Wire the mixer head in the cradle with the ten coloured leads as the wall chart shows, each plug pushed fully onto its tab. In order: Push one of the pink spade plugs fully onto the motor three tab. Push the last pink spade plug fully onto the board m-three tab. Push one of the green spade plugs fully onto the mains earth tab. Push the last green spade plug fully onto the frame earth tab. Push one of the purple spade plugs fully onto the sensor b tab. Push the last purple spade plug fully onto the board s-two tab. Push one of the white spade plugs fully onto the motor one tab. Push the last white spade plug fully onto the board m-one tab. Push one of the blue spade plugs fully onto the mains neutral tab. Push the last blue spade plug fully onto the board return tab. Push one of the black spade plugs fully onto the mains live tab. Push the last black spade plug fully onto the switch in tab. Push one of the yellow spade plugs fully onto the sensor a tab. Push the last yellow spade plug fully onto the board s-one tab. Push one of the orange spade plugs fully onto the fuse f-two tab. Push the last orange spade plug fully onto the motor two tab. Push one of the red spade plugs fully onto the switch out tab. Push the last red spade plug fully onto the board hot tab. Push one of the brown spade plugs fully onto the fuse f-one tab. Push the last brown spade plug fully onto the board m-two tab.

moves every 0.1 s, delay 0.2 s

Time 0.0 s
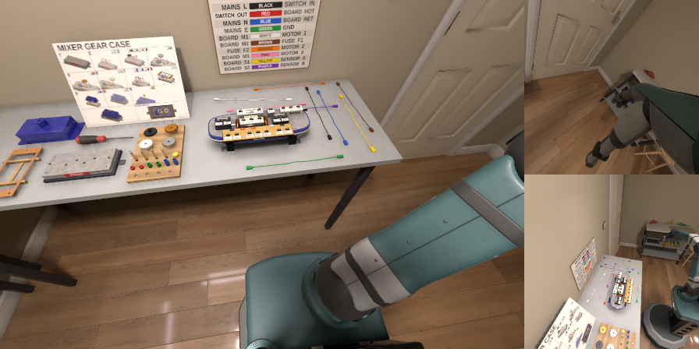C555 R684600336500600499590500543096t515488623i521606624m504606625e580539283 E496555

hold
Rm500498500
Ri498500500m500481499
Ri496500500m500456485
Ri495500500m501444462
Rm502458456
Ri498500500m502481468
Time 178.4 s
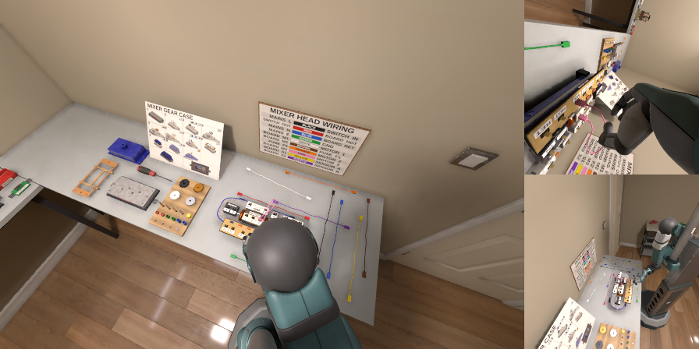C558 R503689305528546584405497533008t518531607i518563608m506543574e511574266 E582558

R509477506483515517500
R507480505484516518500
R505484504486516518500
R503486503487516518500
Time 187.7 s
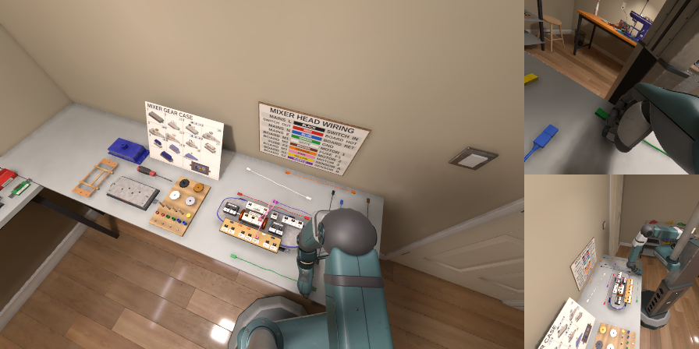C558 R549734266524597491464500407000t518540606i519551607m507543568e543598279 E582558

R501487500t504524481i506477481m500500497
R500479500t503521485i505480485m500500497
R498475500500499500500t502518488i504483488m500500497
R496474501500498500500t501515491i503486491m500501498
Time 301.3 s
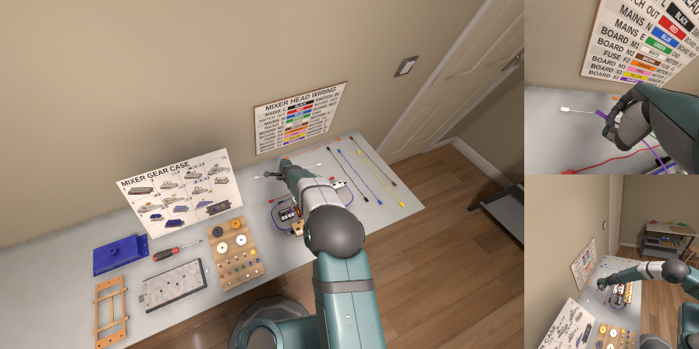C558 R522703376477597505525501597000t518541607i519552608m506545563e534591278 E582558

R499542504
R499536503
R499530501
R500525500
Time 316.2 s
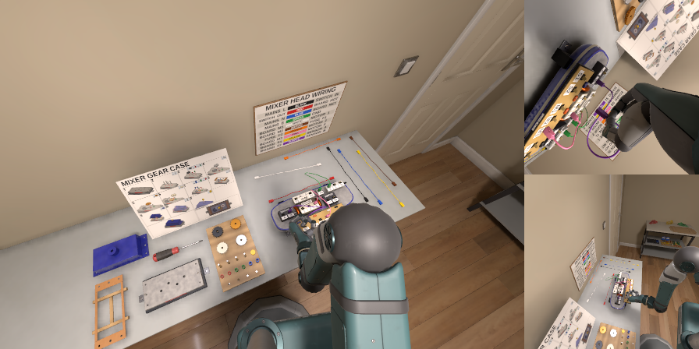C558 R547687322560525576420519557000t518541607i519551608m507545562e539576272 E582558

hold
R500498500
R499491502500500501500
R496484504499501504500
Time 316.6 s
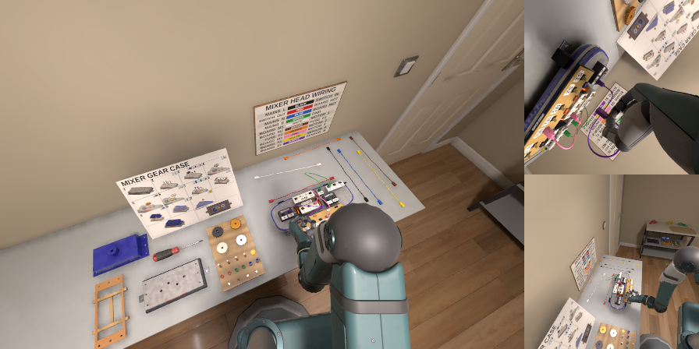C558 R547687322560525576420519557000t518541607i519551608m507545562e539576272 E582558

R489483511496502513500
R481486520494504521500
R476493526492506526500
R474499529491508528500
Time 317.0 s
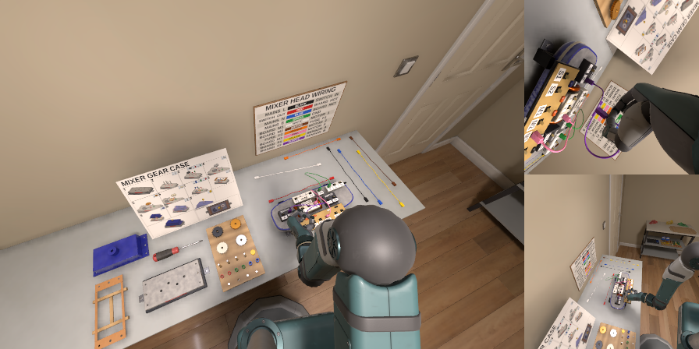C558 R544682326558535573419511558000t518541607i519551608m507545562e538569269 E582558

R473502530490509529500
R472502530490511529500
R472503529490512528500
R472503529489513527500
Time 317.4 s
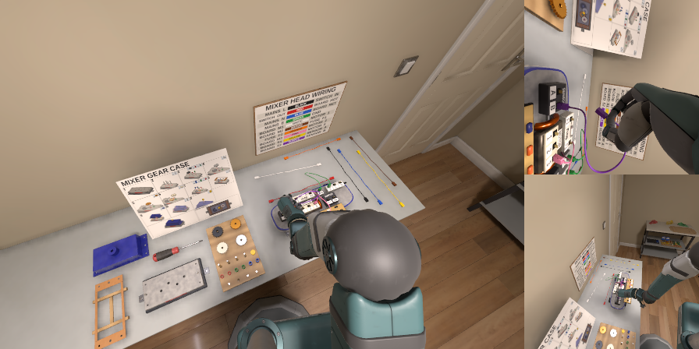C558 R532683339543569558430485570000t518541607i519551608m507545562e534563265 E582558

R473504530489514527500
R473503530489515526500
R473504529489516525500
R473504529489517525500
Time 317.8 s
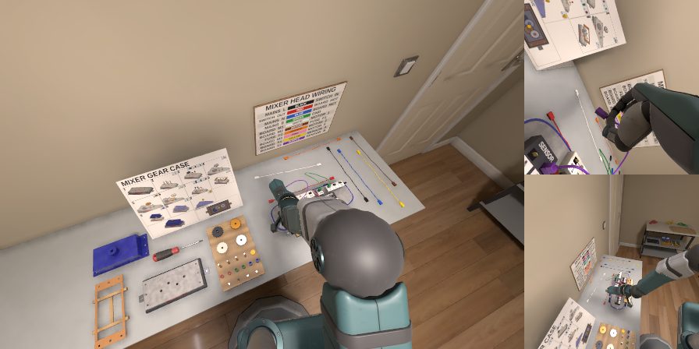C558 R521685350524588540451475584000t518541607i519551608m507545562e531565266 E582558

R473505529489517524500
R474505530489518523500
R475506529489519523500
R475508529489520522500
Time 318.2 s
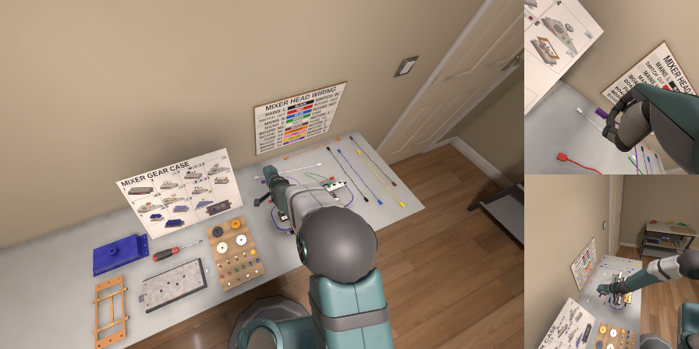C558 R509688362498598521482479596000t518541607i519551608m507545562e528572269 E582558

R476517527490519520500
R479528523491517516500
R487539515494511510500
R494546507498506505500
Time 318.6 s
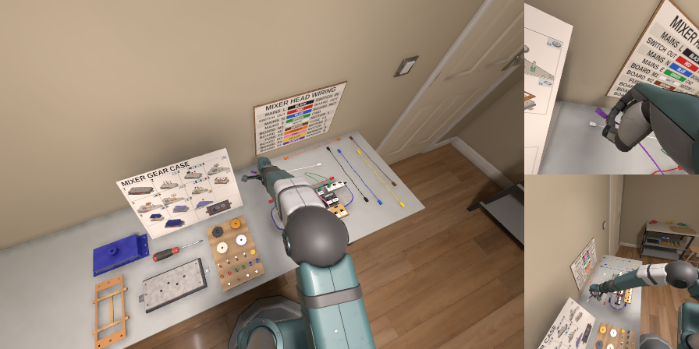C558 R498694373473596509515495599000t518541607i519550608m507545562e524584274 E582558

R499548501500502502500
R500548499
R501544499
R501538500
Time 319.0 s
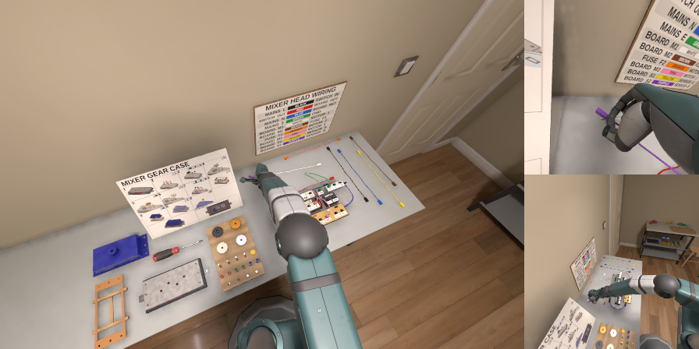C558 R495713376467594507522501597000t518541607i519550608m507545562e522603279 E582558

R501531500
R501526500
R500519500
R500513499
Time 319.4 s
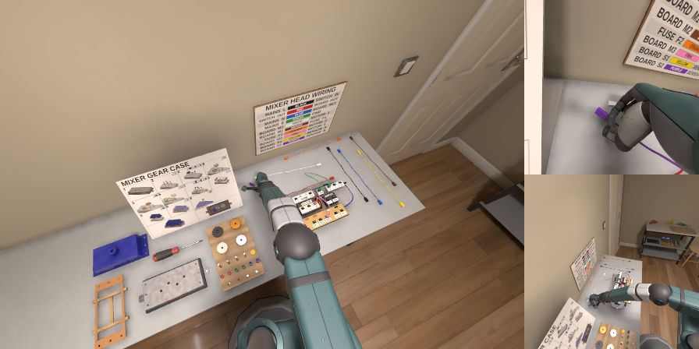C558 R495728376467594507522501597000t518541607i519550608m507545562e522619279 E582558

R500506499
R501501500t504526478i506477478
Rt502516488i503486487m500500502
Rt498495499i499509498m500498507
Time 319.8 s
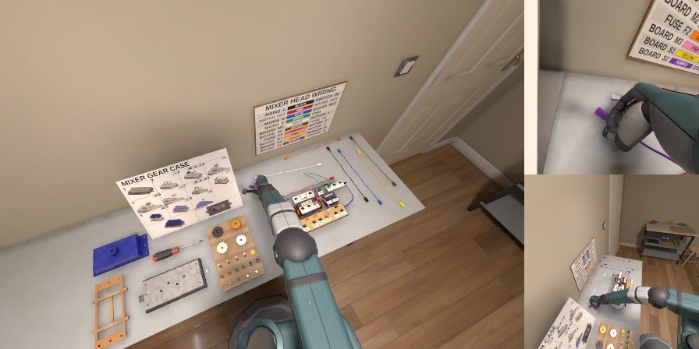C558 R495733376467594507522500597000t518541607i519551608m507545562e522626278 E582558

Rt498478502i497526501m500499507
Rt497473502i496528501m500499508
Rm500500506
Rt498487501i499508500
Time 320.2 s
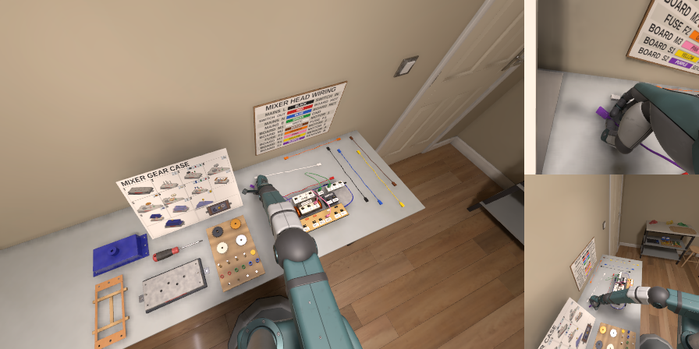C558 R495733376467594507522500597010t516530608i518566608m507544569e523626278 E582558

Rt498493499i500501500
hold
Rt500496499
Rt500498499
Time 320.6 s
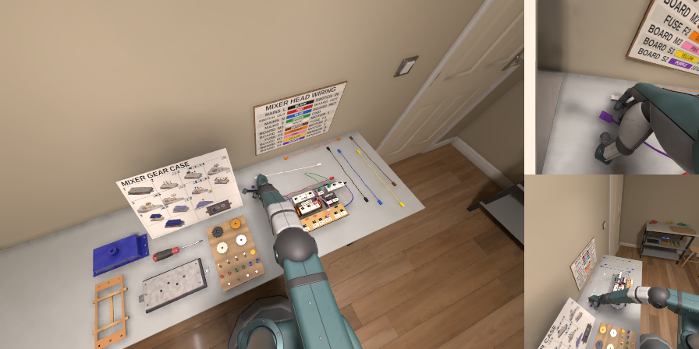C558 R495733376467594507522500597033t515513608i516579609m507544574e523626279 E582558

R500499499
R500496499t501500499
R501492500
R502489500t501502500
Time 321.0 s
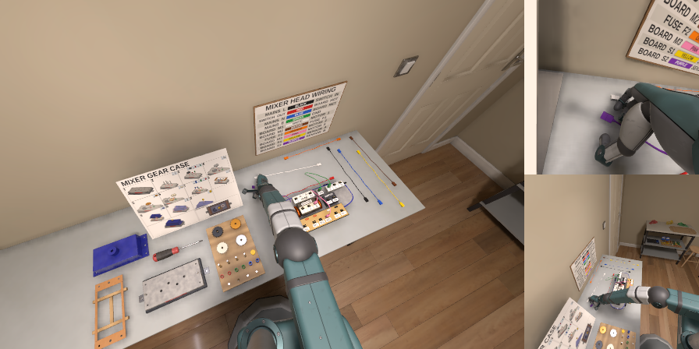C558 R495733376467594507522500597034t515512608i516579609m507544574e523626278 E582558

R502490500t500502500
R501491500
R501494499
R500494500t501505499i501494499
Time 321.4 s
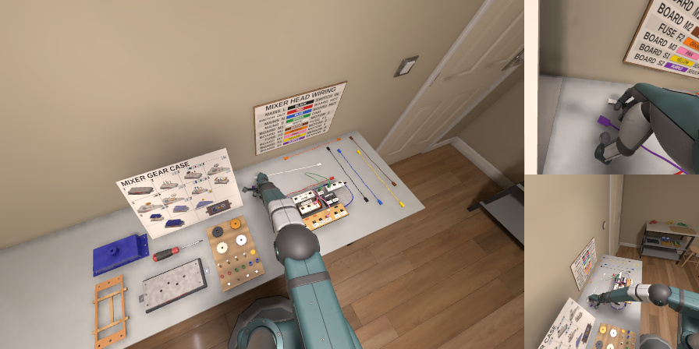C558 R496729376467594508522500597032t516514608i516579609m507544574e523621279 E582558

R501495500t502512499i502488499
R501494499i501489499
R502491499500501500500t501511499i501488500
R503488499i501490500
